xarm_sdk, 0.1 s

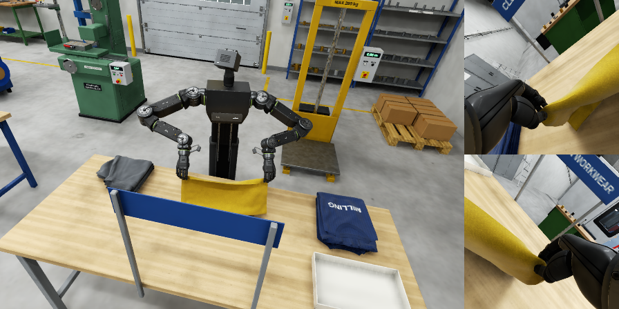R 511 -220 207, 14 0 -99, 99 -1 14, 1, tips 13 36 102, 17 51 105, 4 49 105, -11 45 102, -23 46 92. L 511 216 207, 14 0 -99, -99 0 -14, 0, tips 10 -37 102, 18 -50 106, 4 -50 105, -10 -44 103, -23 -46 92. Base. Camera 1596 -67 1155, -81 6 -58, 3 100 7
right.set_servo_cartesian([511.1, -220.3, 206.7, 171.8, -0.3, 89.7])
right.set_gripper_position(14)
right.move_thumb(13.3, 36.2, 102.5)
right.move_index(17.4, 50.9, 105.3)
right.move_middle(3.8, 49.3, 104.6)
right.move_ring(-11.0, 44.6, 102.3)
right.move_little(-23.3, 46.4, 91.5)
left.set_servo_cartesian([511.4, 215.7, 207.0, -172.1, 0.1, -89.9])
left.set_gripper_position(5)
left.move_thumb(9.8, -37.0, 101.8)
left.move_index(18.4, -50.0, 105.6)
left.move_middle(3.8, -50.1, 105.2)
left.move_ring(-10.3, -43.9, 102.5)
left.move_little(-23.4, -45.7, 92.1)
base.move(0.0, 0.0, 0.0)

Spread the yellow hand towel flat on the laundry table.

right.set_servo_cartesian([510.4, -219.7, 207.4, 171.8, -0.3, 89.7])
right.set_gripper_position(0)
right.move_thumb(14.8, 51.4, 95.5)
right.move_index(17.1, 39.3, 100.7)
right.move_middle(3.4, 44.6, 102.5)
right.move_ring(-10.9, 45.1, 102.2)
right.move_little(-23.2, 46.4, 91.5)
left.set_servo_cartesian([510.6, 216.3, 207.4, -172.0, 0.1, -89.9])
left.set_gripper_position(0)
left.move_thumb(15.3, -51.9, 95.1)
left.move_index(16.9, -37.2, 100.7)
left.move_middle(4.1, -43.5, 102.2)
left.move_ring(-10.3, -44.7, 102.5)
left.move_little(-23.4, -45.7, 92.2)
base.move(-53.9, 25.7, -2.6)
